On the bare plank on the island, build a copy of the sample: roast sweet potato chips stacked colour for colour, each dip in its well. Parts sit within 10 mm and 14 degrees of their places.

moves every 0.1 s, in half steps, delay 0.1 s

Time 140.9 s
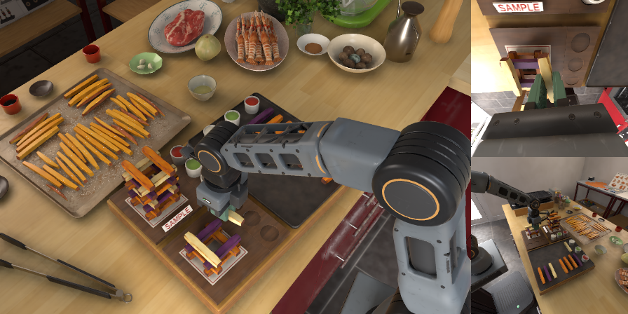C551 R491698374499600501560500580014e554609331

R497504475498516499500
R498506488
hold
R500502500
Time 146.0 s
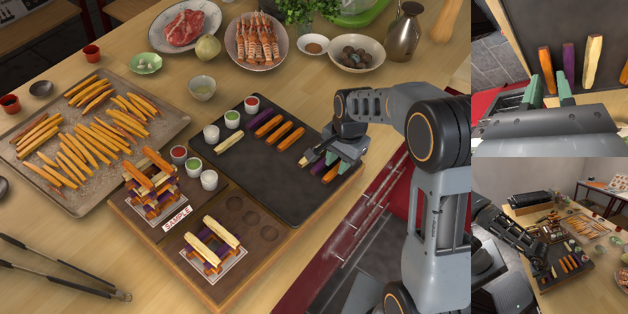C551 R560715417500600499430501571026e569613351

R496506494501496498500
R496506494501496498500
R495508496
R497508497
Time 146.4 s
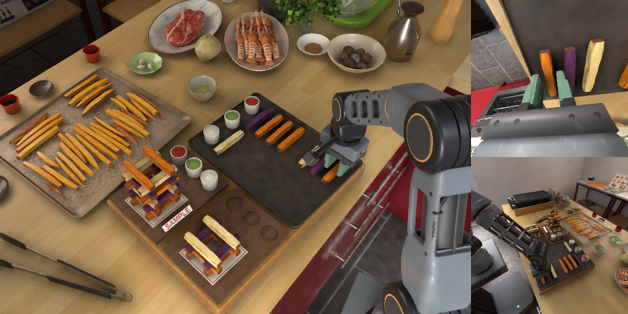C551 R559716416500600500428500569026e569613350

R498510499
R500510500
R500510500
R500510500
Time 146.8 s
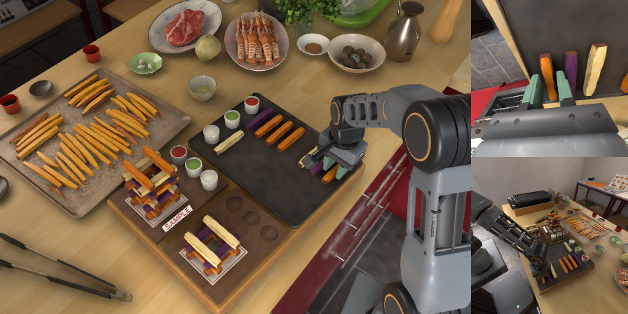C551 R558718416500600500428500569026e569614351

R500508500500498500486
R500506500
hold
hold
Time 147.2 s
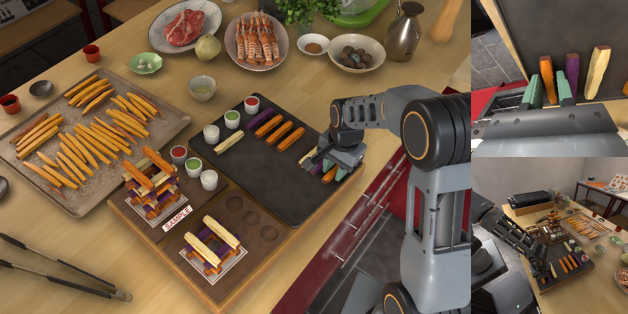C551 R558720416500600500427500569023e569614352

hold
hold
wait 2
R500484500
R497466497
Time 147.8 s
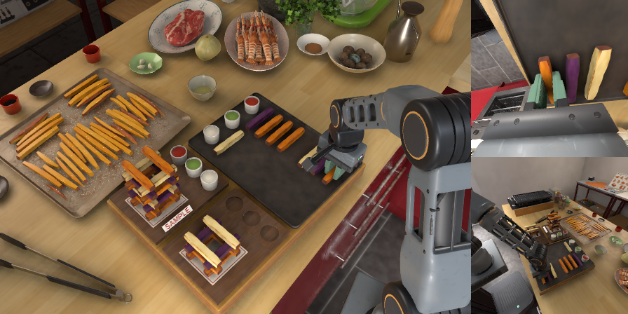C551 R558720416500600500427500569014e569614352

R478450480
R457444463
R437450448
R428464438500502500500
